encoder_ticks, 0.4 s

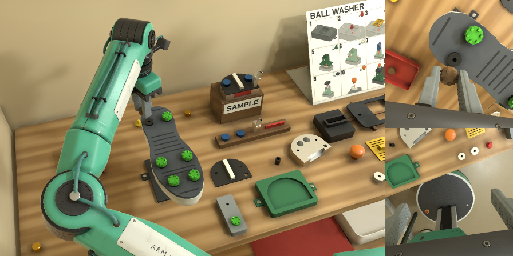R joints 129 29 -82 87 -54 115 -111, 486 -121 395, 0 0 -100, 0 -100 0, 110. L joints 130 56 -114 81 110 -103 147, 599 457 239, 0 -1 -100, -82 -57 0, 23. Torso joints 450. Base. Camera -136 428 934, 68 -9 -72, -13 -99 0
3512,2375,1110,3043,1430,3358,788,110,3532,2690,747,2966,3297,873,3715,23,450,0,0,2048

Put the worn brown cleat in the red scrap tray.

3512,2375,1110,3043,1430,3358,788,110,3537,2699,720,2835,3260,855,3701,0,450,0,0,2048
